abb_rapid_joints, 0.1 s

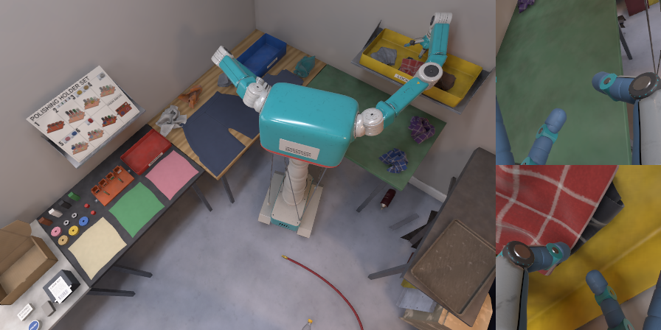R joints 93 59 -71 44 89 -97 24, 605 -465 1254, 15 -7 -99, 93 -33 16, 24, tips 0 -19 122, 96 0 109, 0 19 123, -96 0 108. L joints 75 72 -123 117 -154 -28 -53, 310 178 993, 0 -90 -44, -98 -8 17, 36, tips 0 25 123, 95 0 110, 0 -25 123, -97 0 108. Torso joints 578. Base. Camera -792 -85 2350, 40 22 -89, 35 -93 -8
T_ROB_R: MoveAbsJ [92.7,58.5,-70.9,43.6,89.0,-96.6,24.3], vmax, fine, tool0;
T_ROB_R: g_MoveTo 24.1;
T_ROB_R: Set_thumb [0.0,-18.7,122.5];
T_ROB_R: Set_index [96.3,0.0,108.5];
T_ROB_R: Set_middle [0.0,18.8,122.9];
T_ROB_R: Set_ring [-96.0,0.0,108.2];
T_ROB_L: MoveAbsJ [75.3,71.6,-123.1,117.4,-154.1,-27.9,-53.2], vmax, fine, tool0;
T_ROB_L: g_MoveTo 36.1;
T_ROB_L: Set_thumb [0.0,24.8,123.0];
T_ROB_L: Set_index [94.7,0.0,110.0];
T_ROB_L: Set_middle [0.0,-24.7,123.3];
T_ROB_L: Set_ring [-96.5,0.0,108.3];
Set_torso [578.4];
Set_base [0.0,0.0,0.0];

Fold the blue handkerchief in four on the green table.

T_ROB_R: MoveAbsJ [93.9,59.1,-74.3,44.2,91.5,-95.6,24.6], vmax, fine, tool0;
T_ROB_R: g_MoveTo 24.0;
T_ROB_R: Set_index [95.9,0.0,108.4];
T_ROB_R: Set_middle [0.0,18.7,122.9];
T_ROB_R: Set_ring [-96.1,0.0,108.1];
T_ROB_L: MoveAbsJ [75.2,71.5,-123.1,117.4,-154.1,-27.8,-53.3], vmax, fine, tool0;
T_ROB_L: g_MoveTo 36.6;
T_ROB_L: Set_thumb [0.0,25.2,123.0];
T_ROB_L: Set_index [96.7,0.0,108.0];
T_ROB_L: Set_middle [0.0,-24.8,123.3];
T_ROB_L: Set_ring [-96.8,0.0,108.2];
